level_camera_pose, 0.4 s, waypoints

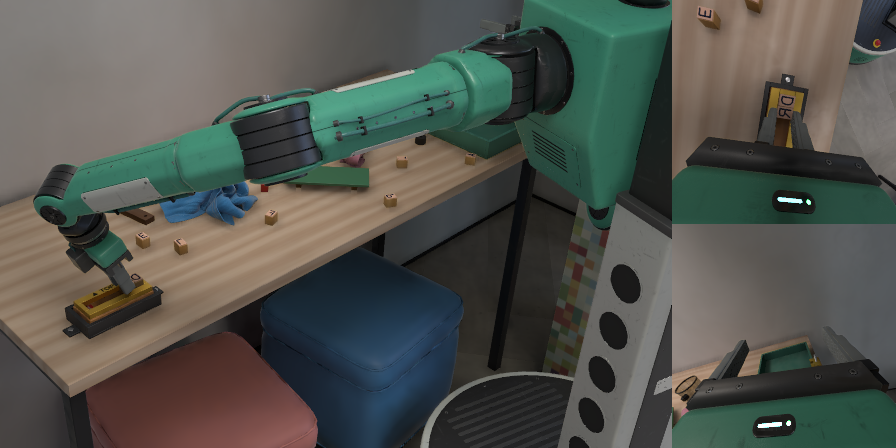R 407 653 1948, -69 7 72, 72 14 68, 110. L -320 852 1165, 26 93 26, 71 0 -71, 21. Base. Camera 1648, 2 53 85, 100 -4 0
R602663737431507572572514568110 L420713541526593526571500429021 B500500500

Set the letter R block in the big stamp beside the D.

L420713541526593526571500429042
